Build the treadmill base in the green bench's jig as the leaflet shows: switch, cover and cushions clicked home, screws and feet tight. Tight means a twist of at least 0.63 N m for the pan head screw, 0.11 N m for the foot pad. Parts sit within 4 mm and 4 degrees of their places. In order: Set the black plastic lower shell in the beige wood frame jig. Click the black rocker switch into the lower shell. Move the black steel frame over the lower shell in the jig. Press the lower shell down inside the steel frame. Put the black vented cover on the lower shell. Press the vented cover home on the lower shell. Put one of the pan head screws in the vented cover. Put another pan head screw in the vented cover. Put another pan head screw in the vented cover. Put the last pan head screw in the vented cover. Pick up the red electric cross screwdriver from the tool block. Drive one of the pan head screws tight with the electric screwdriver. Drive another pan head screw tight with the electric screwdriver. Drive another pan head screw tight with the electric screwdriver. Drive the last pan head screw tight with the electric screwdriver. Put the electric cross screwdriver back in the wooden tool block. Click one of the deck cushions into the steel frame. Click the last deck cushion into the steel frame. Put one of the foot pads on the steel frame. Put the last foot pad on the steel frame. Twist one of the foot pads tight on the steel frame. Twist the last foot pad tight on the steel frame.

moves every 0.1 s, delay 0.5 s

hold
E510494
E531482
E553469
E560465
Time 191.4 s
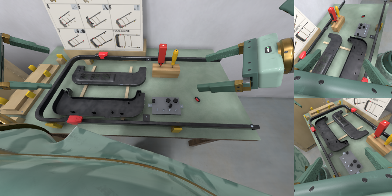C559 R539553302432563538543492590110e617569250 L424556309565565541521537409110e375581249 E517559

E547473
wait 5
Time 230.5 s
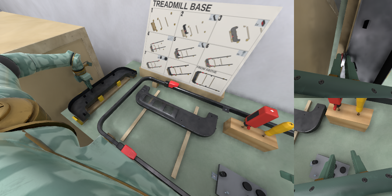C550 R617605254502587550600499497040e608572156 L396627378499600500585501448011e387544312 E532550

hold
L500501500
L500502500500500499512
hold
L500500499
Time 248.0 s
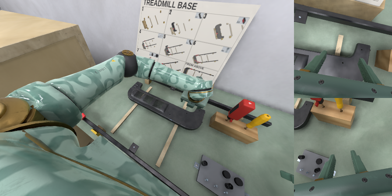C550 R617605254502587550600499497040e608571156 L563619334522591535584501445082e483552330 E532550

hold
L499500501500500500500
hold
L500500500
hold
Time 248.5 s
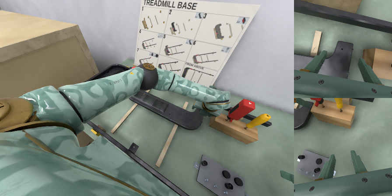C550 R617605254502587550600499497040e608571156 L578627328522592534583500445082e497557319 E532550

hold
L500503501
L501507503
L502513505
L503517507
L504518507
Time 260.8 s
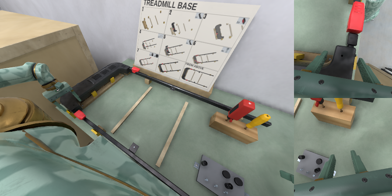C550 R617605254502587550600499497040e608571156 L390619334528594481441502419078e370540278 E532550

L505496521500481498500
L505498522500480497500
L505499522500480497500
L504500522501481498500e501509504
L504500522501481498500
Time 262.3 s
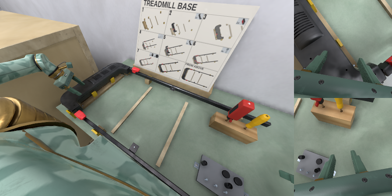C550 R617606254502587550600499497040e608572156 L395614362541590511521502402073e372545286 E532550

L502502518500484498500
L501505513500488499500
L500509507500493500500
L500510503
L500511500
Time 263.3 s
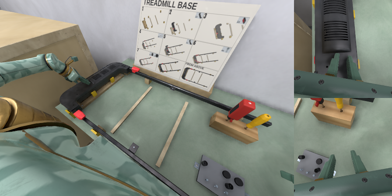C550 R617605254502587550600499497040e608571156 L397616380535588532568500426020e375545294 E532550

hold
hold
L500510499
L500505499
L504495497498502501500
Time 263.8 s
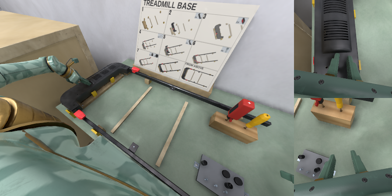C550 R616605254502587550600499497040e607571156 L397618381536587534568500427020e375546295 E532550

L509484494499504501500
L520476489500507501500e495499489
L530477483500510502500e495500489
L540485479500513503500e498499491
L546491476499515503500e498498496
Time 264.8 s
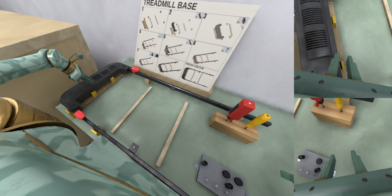C550 R617605254502587550600499497040e608571156 L409609373537589528557502418020e374545289 E532550

L550500473499516503500e509500520
L550500473499516502500
L549501473499515502500
L548504473499515503500
L547508474500515503500
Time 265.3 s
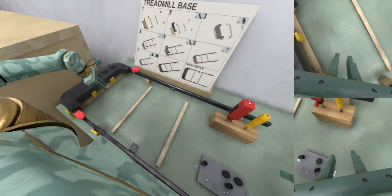C550 R617605254502587550600499497040e608571156 L437609358538591515530503405020e375543292 E532550

L546514475500516502500
L545519475499516502500e532500537
L544523475499515503500e539500539
L543523476500515503500
L541523477500515502500
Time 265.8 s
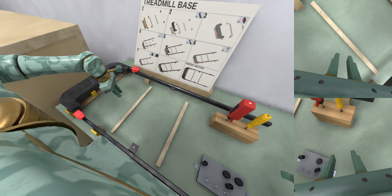C550 R617604254502587550600499497040e608571156 L463609344535594504502503400020e381542305 E532550

L537521479499513502500
L528516484499510501500
L518510490500506501500
L508504496500503500500
L502501498
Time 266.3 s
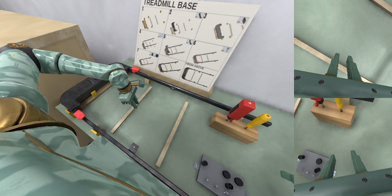C550 R617605254502587550600499497040e608571156 L486620331530595494474502403020e399543324 E532550

hold
hold
hold
B499495500
B497486500
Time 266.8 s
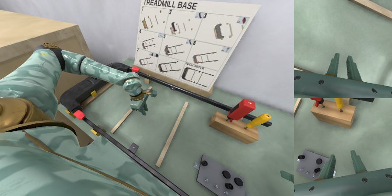C550 R617605254502587550600499497040e608571156 L496626325527596489462500408020e415547333 E532550

B494476500
B492467500
B491460501
B490455501
B489453500
B489453500
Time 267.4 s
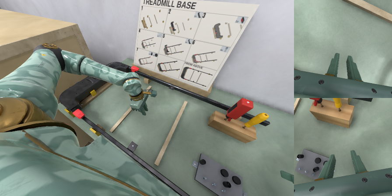C550 R617604253502587550600499497040e607571156 L496626325527596489462500408020e414547333 E532550

B490455500
B491460501
B493468500
B495477500
B497486500
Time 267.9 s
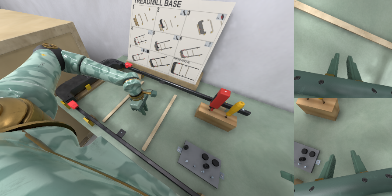C550 R616605254502587550600499497040e606571158 L496626325527596489462500408020e412547334 E532550

hold
hold
hold
L506500495500501500500
L514499488500502500500
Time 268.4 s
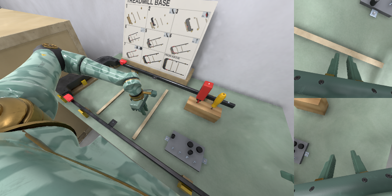C550 R616605254502587550600499497040e607571156 L496626326527596489462500408020e414547334 E532550

L525500478500504500500
L535500471500506500500
L540499463500507500500
L541499459500507500500
L539500455499507500500e555507506
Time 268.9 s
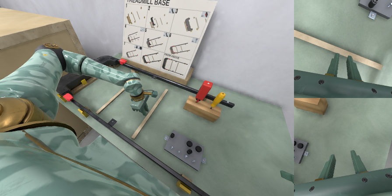C550 R617605254502587550600499497040e608571156 L498626324527596489461500408020e415547333 E532550

L538499454499507500500
L538499454500508500500
L538499454500508499500
L538499454500507499500
L538499455499507499500
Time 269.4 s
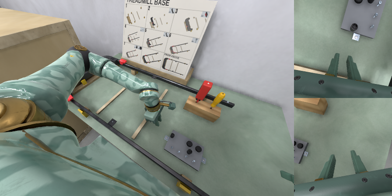C550 R617605254502587550600499497040e608571156 L516627307525596486451500413020e435550338 E532550

L537500458499507499500
L535502462500507499500
L527503472500505500500
L517503482500503500500
L508502492
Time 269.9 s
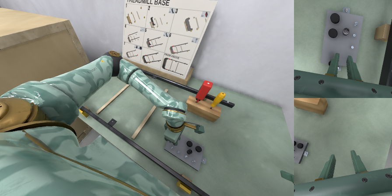C550 R617604254502587550600499497040e608571156 L536626283522596482440499420020e465554336 E532550

L502501497500501499500
L500500500
hold
hold
hold
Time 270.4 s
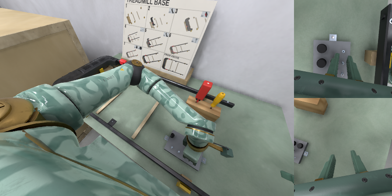C550 R616605254502587550600499497040e608571156 L550628268520596480433499426020e486558327 E532550

L501504499
L502509497
L503515496
L503517496
L503515497
L502510497
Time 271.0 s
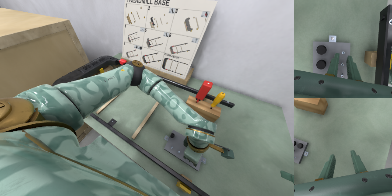C550 R617605254502587550600499497040e608571156 L550628268521596480433499426020e487558326 E532550

L501505499
hold
hold
L500499500500500500480
hold
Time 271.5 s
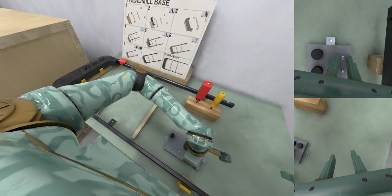C550 R617605254502587550600499497040e608571156 L552635266521596480433499426020e488563324 E532550

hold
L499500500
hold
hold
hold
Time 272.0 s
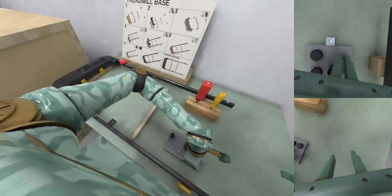C550 R617605254502587550600499497040e608571156 L552636266521596480433499426008e489564323 E532550

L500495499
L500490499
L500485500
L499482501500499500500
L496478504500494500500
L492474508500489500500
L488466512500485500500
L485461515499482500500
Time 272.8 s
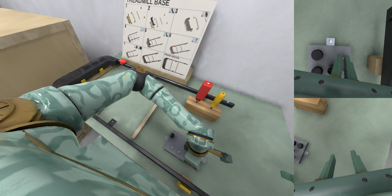C550 R617605254502587550600499497040e608571156 L552634266521596480432499426008e489562324 E532550

L484459517499480500500
L484462520500480501500
L483474529500480501500
L483488538500479501500
L482497544500479501500
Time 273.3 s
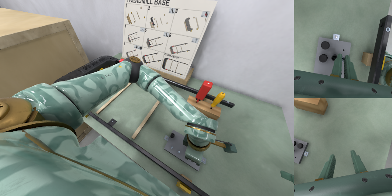C550 R617605254502587550600499497040e608571156 L548620270525596484446500416008e485555328 E532550

L481499546500480500500
L481500547500480500500
L481500546501479500500
L481500546501479501500
L480499546500480500500
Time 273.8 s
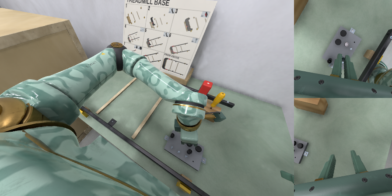C550 R617605254502587550600499497040e608571156 L540606285528596493480499402008e472547335 E532550

L475499541500480500500
L469500536500480500500
L463500530501480501500
L459500528501479501500
L457500526500479501500e457494492
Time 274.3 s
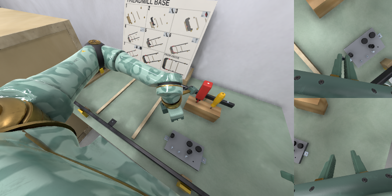C550 R617605254502587550600499497040e608571156 L530606309529596504517499401008e452546339 E532550

L456500526500480500500
L457500526500480500500
L457500526500480501500
L457500525500480501500
L459500524500481501500
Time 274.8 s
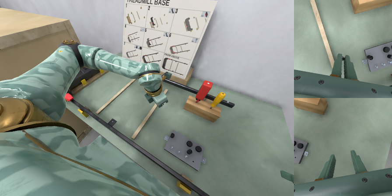C550 R617605254502587550600499497040e608571156 L512606326526596514551499414008e432546338 E532550

L474500515500487501500
L490499506
hold
hold
hold
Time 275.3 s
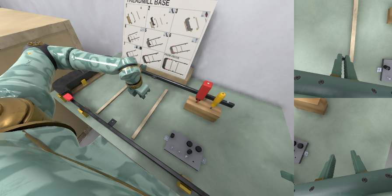C550 R617605254502587550600499497040e608571156 L492606338520596521576499435008e410545331 E532550

hold
L483500510500492500500
L465500520500484500500
L455500525500480499500
L456499525501480500500
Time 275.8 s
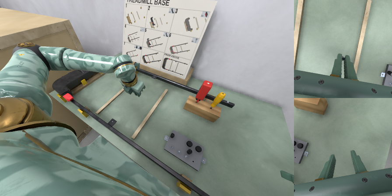C550 R616605254502587550600499497040e608571156 L486606342516596523583499444008e405544328 E532550

L456500524501479501500
L456500520500479501500
L453500511500479500500
L451499501500480500500
L450499495500480500500
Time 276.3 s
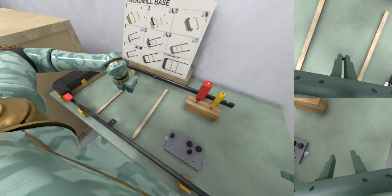C550 R617604254502587550600499497040e608571156 L472606350512596526593499463008e397544322 E532550

L450500494500480501500
L450500494500480501500
L450500494500479501500e482498469
L450500493500479500500e484500468
L450499494500480500500e486500468
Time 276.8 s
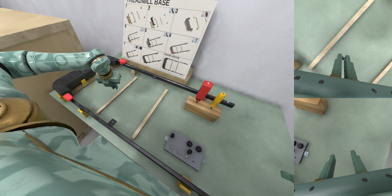C550 R617604254502587550600499497040e608571156 L451606357502596529600499496008e385542310 E532550

L449500495500480501500
L450500497499480501500
L451499502500479501500
L451499507500479500500
L451500510500480501500e498502493
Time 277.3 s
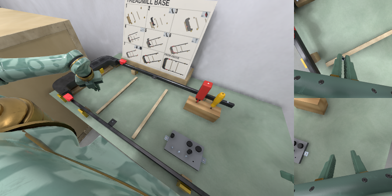C550 R617605254502587550600499497040e608571156 L425607354491596527595499532008e375540293 E532550

L452500511500480501500
L452499511500480501500
L452500511500480500500
L454504513501480501500
L457508514501480501500
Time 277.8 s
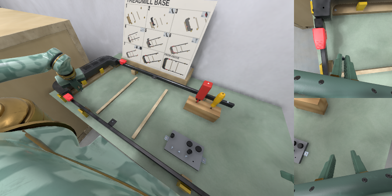C550 R617605254502587550600499497040e608571156 L397606354481596521574500567008e371539282 E532550

L465510513500483501500
L475510511500488501500e505505515
L486507507501493501500e503507510
L494503504e502502506
L499501501500499500500e501499503
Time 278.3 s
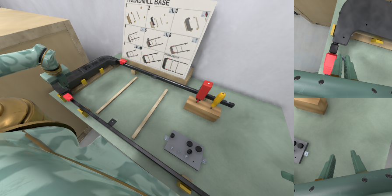C550 R617604254502587550600499497040e608571156 L372607360475596513545500589008e371539283 E532550

Le500502500
hold
hold
hold
hold
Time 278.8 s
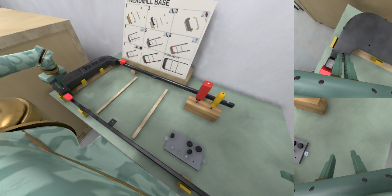C550 R617604254502587550600499497040e608571156 L363611364472596509531500595008e373541289 E532550

hold
L498500501
L496500502
L496501502
L496503501
L497504500
L499504500
